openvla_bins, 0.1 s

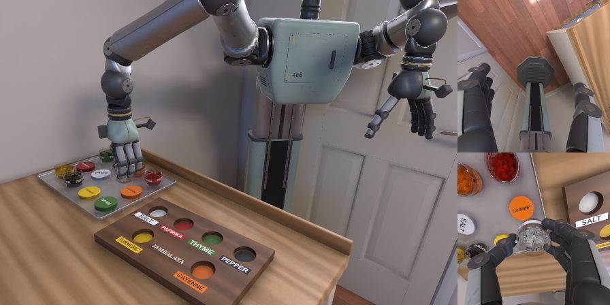R -290 43 862, -6 92 39, 66 33 -68, 48, tips 0 -34 145, 23 21 146, 0 32 146, -23 23 147. L 411 -53 756, -5 92 40, -97 5 -23, 126, tips 0 76 145, 23 -74 147, 0 -74 147, -23 -74 147. Base. Camera 502, 5 -92 -39

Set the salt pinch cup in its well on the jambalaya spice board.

139 135 114 127 133 131 68 128 128 128 128 128 128 128 128 128 128 128 128 128 128 128 128 128 128 255 128 128 128 128 128 128 128 128 128 128 128 128 128 128 128
